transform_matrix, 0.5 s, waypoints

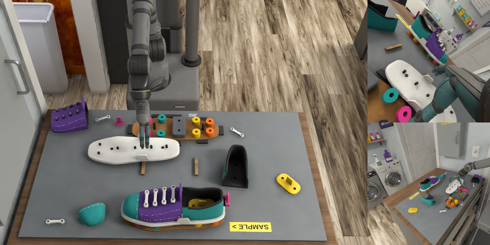R 464 8 945, 0 2 -100, 100 2 0, 81, tips 13 -24 95, 18 102 96, 3 103 97. Base. Camera 1359 125 1997, -67 0 -75, -1 100 1
matrix: -0.017 1.000 0.002 0.464 1.000 0.017 0.015 0.008 0.015 0.003 -1.000 0.945; gripper: 0.081; thumb: 0.013 -0.024 0.095; index: 0.018 0.102 0.096; middle: 0.003 0.103 0.097
base: 0.000 0.000 0.000

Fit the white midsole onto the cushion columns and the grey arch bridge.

matrix: -0.025 1.000 0.003 0.480 1.000 0.025 0.014 -0.017 0.014 0.003 -1.000 0.935; middle: 0.004 0.102 0.097
